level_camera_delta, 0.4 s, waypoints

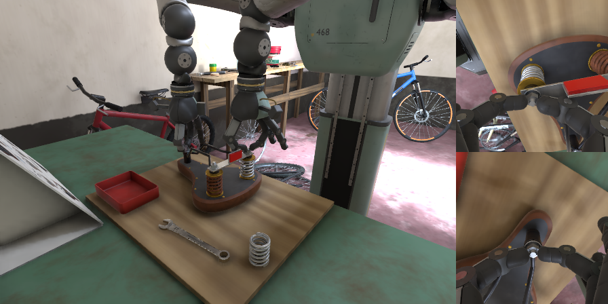R -115 281 666, -1 100 0, 17 0 99, 7, tips 0 -12 129, 23 80 144, 0 13 130, -23 80 144. L 49 250 583, 0 100 2, -88 1 -48, 8, tips 0 14 128, 23 -92 137, 0 -12 130, -23 -91 138. Base. Camera 368, 0 40 92, 100 0 0

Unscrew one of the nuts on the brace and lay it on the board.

R499501501500499500504t500497500i500504498m500502500r500504498 L499501500500497500504t500503500i500500500m500498500r500500499 B500500500
